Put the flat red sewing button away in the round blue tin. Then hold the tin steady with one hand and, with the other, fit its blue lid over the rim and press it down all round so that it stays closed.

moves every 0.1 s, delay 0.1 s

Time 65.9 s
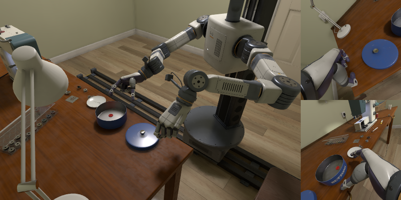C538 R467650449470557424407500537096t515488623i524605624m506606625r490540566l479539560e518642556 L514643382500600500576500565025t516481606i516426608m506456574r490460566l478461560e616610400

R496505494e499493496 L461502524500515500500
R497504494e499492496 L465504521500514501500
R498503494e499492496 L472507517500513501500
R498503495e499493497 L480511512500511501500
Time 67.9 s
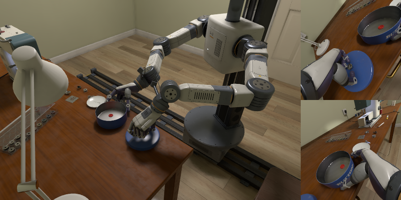C538 R462657438470557424407500537096t515488623i524605624m506606625r490540566l479539560e519629546 L493659396500600500592500540019t516477606i517430608m506457574r490460566l479461560e598615404

R500500500 Li500499500
Lt500499500
hold
Lt500495500i500505500
hold
Li501505500
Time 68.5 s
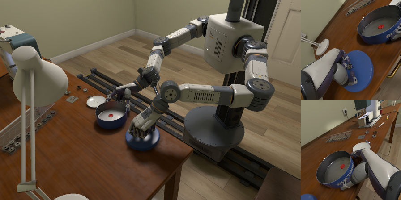C538 R462657438470557424407500537096t515488623i524605624m506606625r490540566l479539560e519629545 L493659396500600500592500540017t517476606i517431608m506457575r490460566l479461560e598615404

Lt500498500i500505500
Li500505500
Lt500503500i501505500
Lt500502500i500501500
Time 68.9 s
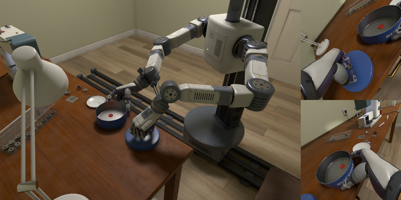C538 R462657438470557424407500537096t515488623i524605624m506606625r490540566l479539560e519629545 L493659396500600500592500540010t517471606i518437608m506457575r490460566l479461560e598615404

Lt500498499i500502498m500500498r500500499l500500499
Lt500495499i500503498m500500497r500500497l500500497
Lt501495499i501504498m500500497l501500497
Lt501496499i501505499m500500497r500500497
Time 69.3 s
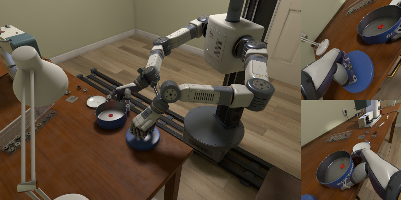C538 R462657438470557424407500537096t515488623i524605624m506606625r490540566l479539560e519629545 L493659396500600500592500540009t517471606i518439607m506456573r490460565l479461558e598615404

Lm500500497r500500497l501499497
Lt500496499i501505498m500500497
Lm500500497r500500497
Lm500500497r500499497l500500498
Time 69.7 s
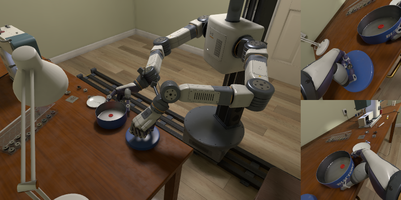C538 R462657438470557424407500537096t515488623i524605624m506606625r490540566l479539560e519629545 L493659396500600500592500540007t518469606i518439608m506456569r490460561l479460555e598615404

L500499500500501501500
L500492500m500500497r500499497l500500498
L500482500500501500500
L499470501500502500500
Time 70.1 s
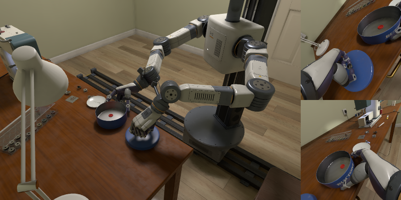C538 R462657438470557424407500537096t515488623i524605624m506606625r490540566l479539560e519629545 L493658396500600500592500539006t518469606i518439608m506456566r490459558l479460553e598615404

L496464503500503500500m500499498r500499499l500499499
L488464509500504500500
L478470517500505500500
L469482524500505500500r499499499l500499499e471487513
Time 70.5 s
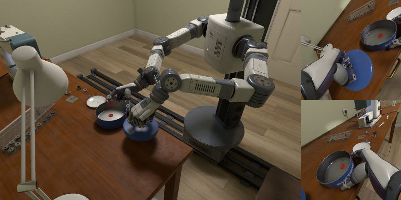C538 R462657438470557424407500537096t515488623i524605624m506606625r490540566l479539560e519629545 L491645397500600500594500535007t518469607i518439608m506456563r490458557l478459551e596611405

L465493527500504500500e467492517
L464498528500504500500
L465501528500504500500
L466499526500503500500
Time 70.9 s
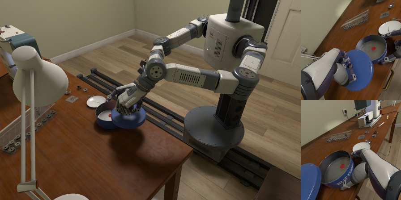C538 R462658438470558424407500537096t515488623i524605624m506606625r490540566l479539560e519630545 L478641408500600500596500529007t518469607i518439608m506455563r490458556l478458551e582608412

L470499524499503500500
L474499520
L478500517500502501500
L481501514500502501500
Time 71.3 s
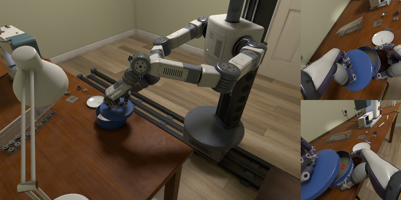C538 R462657438470557424407500537096t515488623i524605624m506606625r490540566l479539560e519629545 L465640418500600500597500525007t518469607i518439608m506455563r490458556l478458551e570606421

L484502512
L489503509500501500500
L493504506
L497503502
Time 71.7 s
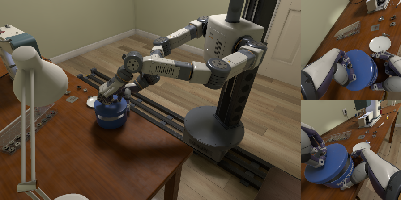C538 R462657438470557424407500537096t515488623i524605624m506606625r490540566l479539560e519629545 L458641423500600500597500523007t518469607i518439608m506455563r490458556l478458551e564606427

L499501500
hold
hold
L501505500499500502500
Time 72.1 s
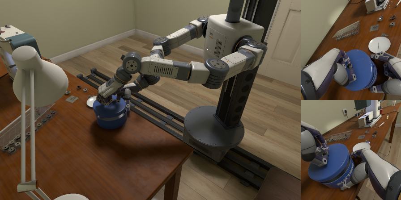C538 R462657438470557424407500537096t515488623i524605624m506606625r490540566l479539560e519629545 L457642423500600500597500523007t518469607i518439608m506455563r490458556l478458551e563607428

L502510501498500503500
L502514500
L501515500
L500514500
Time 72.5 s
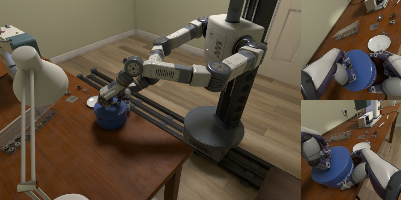C538 R462657438470557424407500537096t515488623i524605624m506606625r490540566l479539560e519629546 L458646423497600498597503522007t518469607i518439608m506455563r490458556l478458551e565609425

L500512500
L500507500
hold
hold
